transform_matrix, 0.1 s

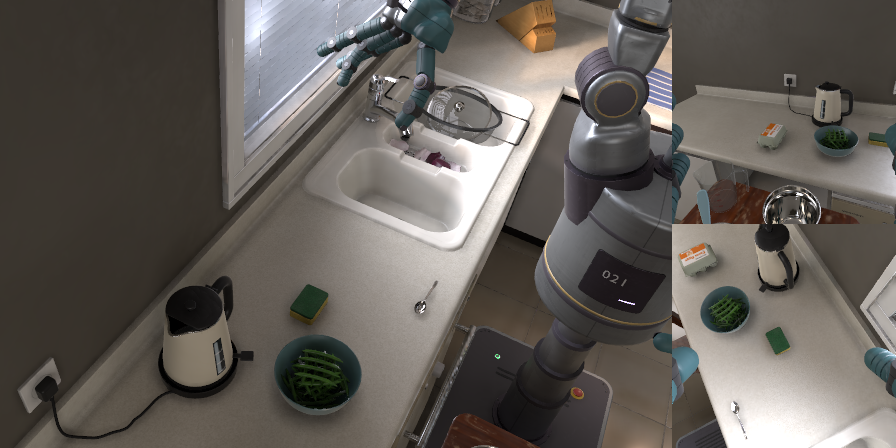R 241 -636 555, 59 -23 -77, -45 -89 -8, 170, tips 0 -103 232, 37 164 206, 0 96 234, -37 164 206. L 609 96 478, 36 -93 -7, -93 -36 -5, 202, tips 0 120 232, 37 -117 234, 0 -117 234, -37 -117 234. Camera 1374 -237 1342, -66 -26 -70, -45 89 10
right matrix: 0.670 -0.447 0.593 0.241 -0.392 -0.891 -0.228 -0.636 0.630 -0.080 -0.772 0.555; gripper: 0.170; thumb: 0.000 -0.103 0.232; index: 0.037 0.164 0.206; middle: 0.000 0.096 0.234; ring: -0.037 0.164 0.206
left matrix: -0.019 -0.932 0.362 0.609 -0.083 -0.359 -0.930 0.096 0.996 -0.048 -0.071 0.478; gripper: 0.202; thumb: 0.000 0.120 0.232; index: 0.037 -0.117 0.234; middle: 0.000 -0.117 0.234; ring: -0.037 -0.117 0.234

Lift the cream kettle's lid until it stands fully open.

right matrix: 0.686 -0.433 0.584 0.279 -0.395 -0.897 -0.200 -0.653 0.611 -0.093 -0.786 0.540; gripper: 0.153; thumb: 0.000 -0.096 0.232; middle: 0.000 0.083 0.234
left matrix: -0.020 -0.932 0.361 0.610 -0.082 -0.359 -0.930 0.096 0.996 -0.048 -0.069 0.477
